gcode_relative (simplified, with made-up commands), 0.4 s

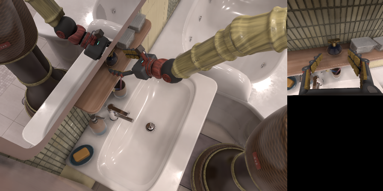R 687 -416 36, 67 -54 -50, -63 -78 -1, 93. Camera 623 130 807, -2 -44 -90, -100 8 -1

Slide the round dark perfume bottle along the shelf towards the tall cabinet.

G91 G1 X31.5 Y-22.8 Z-9.4 A-0.2 B0.0 C0.5 S93.0
